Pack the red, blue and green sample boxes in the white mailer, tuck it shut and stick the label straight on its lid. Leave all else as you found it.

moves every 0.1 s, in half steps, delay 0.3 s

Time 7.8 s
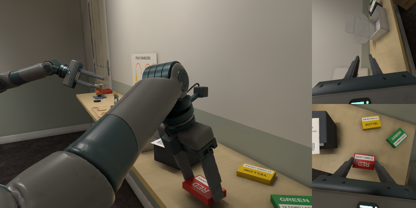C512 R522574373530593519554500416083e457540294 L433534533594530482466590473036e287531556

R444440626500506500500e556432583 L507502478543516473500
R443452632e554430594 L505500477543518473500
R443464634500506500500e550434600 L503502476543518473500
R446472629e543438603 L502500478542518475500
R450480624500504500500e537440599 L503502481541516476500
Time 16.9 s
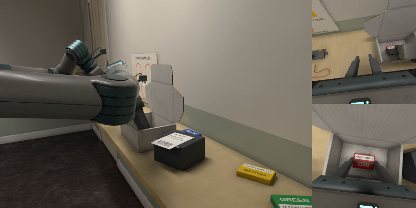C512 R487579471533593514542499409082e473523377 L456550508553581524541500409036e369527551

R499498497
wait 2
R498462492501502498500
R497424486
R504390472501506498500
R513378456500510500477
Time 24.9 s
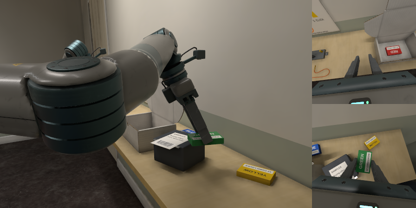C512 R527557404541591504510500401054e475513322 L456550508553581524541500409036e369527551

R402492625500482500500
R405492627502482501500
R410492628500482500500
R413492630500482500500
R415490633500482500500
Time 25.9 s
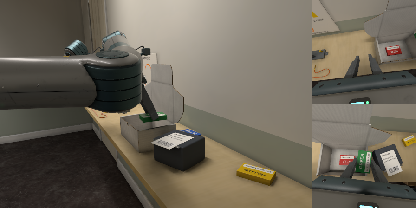C512 R492554453539591513533499406054e477511362 L456550508553581524542500409036e369527551

hold
hold
hold
hold
hold
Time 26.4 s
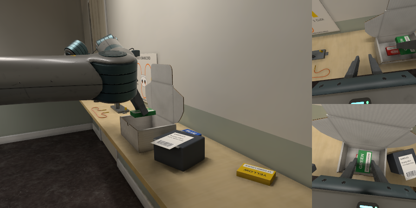C512 R484555470538591516541499409054e474510377 L456550508554581524541500409036e369527551

hold
hold
R500500493
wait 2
R500498496
hold
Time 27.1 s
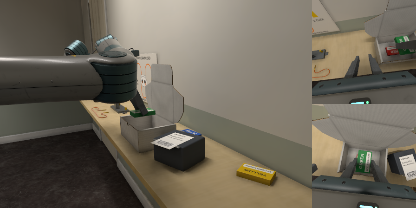C512 R483555470538591517541500409054e474511377 L456550508554581524541500409036e369527551

hold
R504534500
R511570502
R514600504501498503500
R516606505
R512590503
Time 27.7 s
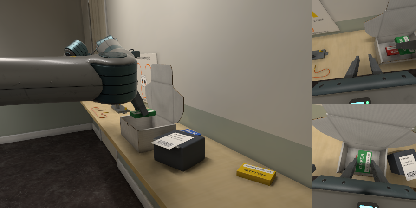C512 R484557470538591517541500409054e474511377 L456550508554581524541500409036e369527551

R508568503
R504540500
R503520499500500500522
hold
R498500499
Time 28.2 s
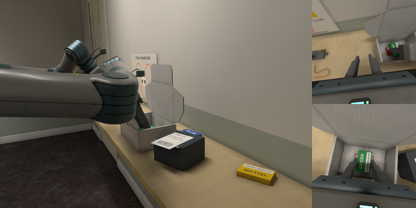C512 R487575471536592517542500409054e474522376 L456550508553581524541500409036e369527551

hold
hold
hold
hold
hold
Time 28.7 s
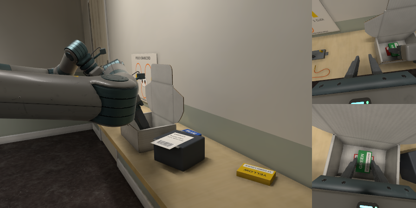C512 R487576471537592517542500409054e473523376 L456550508554581524541500409036e369527551

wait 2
R496462495
R491422492499498502500
R487382487498494503500
R486366481497490505535 L502498494
R488376471496488507500 L516502475
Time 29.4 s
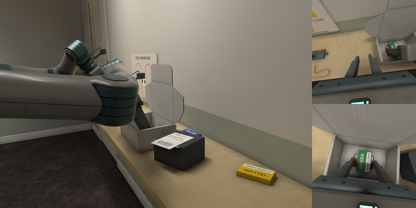C512 R487575471536592517542500409076e473523376 L456550508553581524541500409036e369527551

R491398459497490508500 L534506453e548482476
R498436440497490508500 L554514430e572482461
R506472423497492508500 L564520417
R512508410496490507500 L558534423
R515532410496490507500 L545544436
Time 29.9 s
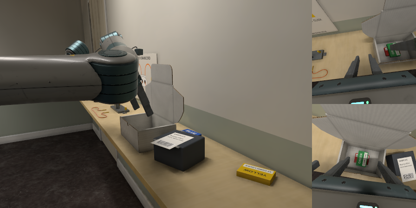C512 R484553467532593517547500412111e475510374 L459551505553581524542500409036e372527550

R511534431 L528536459
R505522458
R500508481
hold
hold
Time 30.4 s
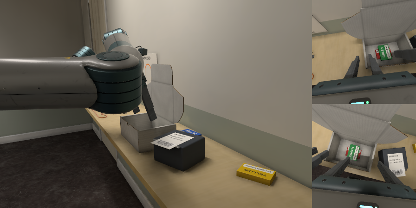C512 R487555452527595517552501415111e477511360 L468557492553581524542500409036e384527541

hold
L502528501502502501500
L507556504
L508568505
L508558505
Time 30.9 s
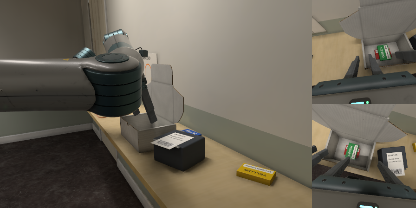C512 R487555451527595517553500415111e478512357 L469558492554581524541500409036e385528541

L503536502
hold
L498506499
L498500499501500498464
hold
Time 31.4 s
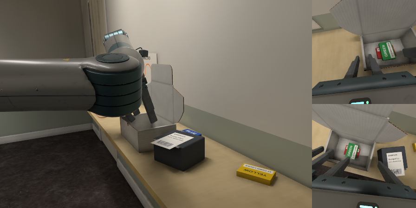C512 R487555451527595517552500415111e478512357 L470568493553581524541501409036e383533540

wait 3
L500500500
L496500502500500500500
L487500518
L472500537500498500500
L460500553
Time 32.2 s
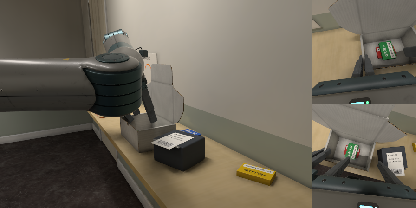C512 R487555451527595517552500415111e478512357 L470569493553581524541501409008e383534541

L453500560
L452500562500498500500
L452500562
L452500562500496500500
L452500562
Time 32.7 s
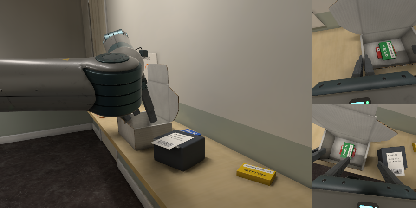C512 R487555451527595517552500415111e478512357 L466569499554581524541500409008e376533545

L450500563
R506498499 L453500563502498501500
R537500497 L453500563
R574500495 L455500559502498501500
R615502495 L465500544
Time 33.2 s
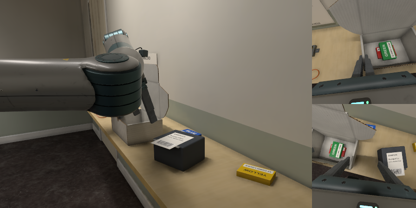C512 R487555451527595517552500415111e478512357 L457569511553581525543500410008e363532553

R637502497500500500500 L478500527502498501527
R646504509
R639504527
R618506556 L498496499
R593510580
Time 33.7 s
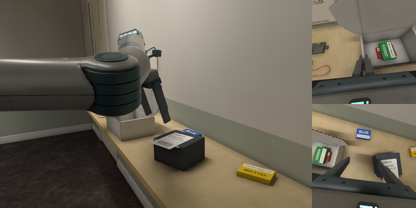C512 R501556451526595517553500415111e478512357 L449569521553581526544500410014e351530558

R563518602499500497500
R540528608
R523550595
R513566572
R507558545
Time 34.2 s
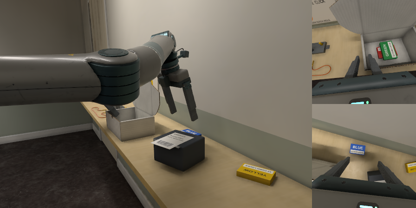C512 R523558461525595516553501415111e476510372 L449569521552581526544501410035e350530558

hold
R500516507
hold
hold
hold
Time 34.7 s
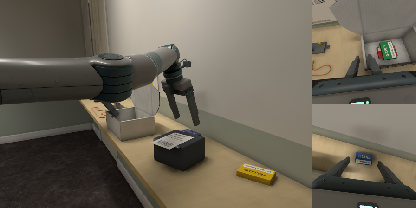C512 R527568475526595516552500415111e470512388 L449569521552581526544501410035e351530558

R502530501505500496500 L493462496
R503558502510498492500 L488424493
R506576502510498492500 L482382491
R508570503 L478364491
R506548502 L472366499500498500500
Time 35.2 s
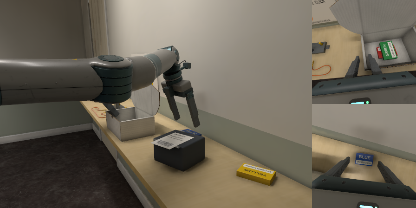C512 R527569475527595517553500415111e470513388 L449568521552581526544501410035e351530558

R502526501501500498465 L468382510
R500510500 L462412530
L456444548
L452482564
R498496496 L452516572
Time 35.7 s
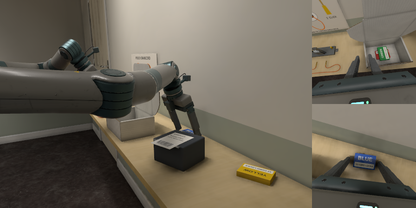C512 R528581476530593521553502415111e471521385 L445546521553581526544500410035e352518559

R496466495 L460550563498500499500
R494428491500502500493 L470568547
R498386489500504500500 L481558526
R497360486500504500500 L488536511
R495350485500504500500
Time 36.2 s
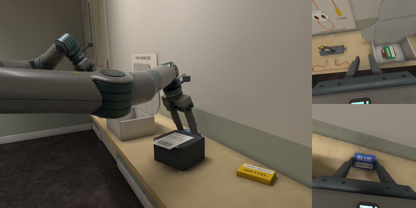C512 R528581476530593520553501415082e471521385 L437542532553581526545500410035e338516563

R491346485500504500500
R475348479500506500500
R458354473
R432366466500506500500
R411382460 L499496497
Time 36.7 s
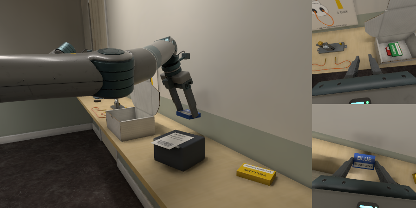C512 R528557474531593520551501414082e472508384 L435550536553581526544499410035e331518563

R390402461499504502500
R374422463
R364446475499504502500
R360470489e498472492
R360498511e493472512
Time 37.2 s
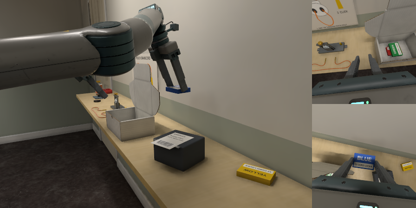C512 R516532469532593519548501412082e474495377 L435550536553581526544499410035e331518563

R365522533499502502500
R374548553499502502500
R386564572499502502500
R402576584499502502500
R413582592
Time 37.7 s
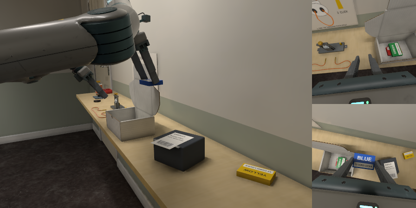C512 R490526468533593518546501411082e473490375 L435550536553581526544499410035e331519563

R424588598500502500500
R432588599
R444590592
R455584578
R471562553
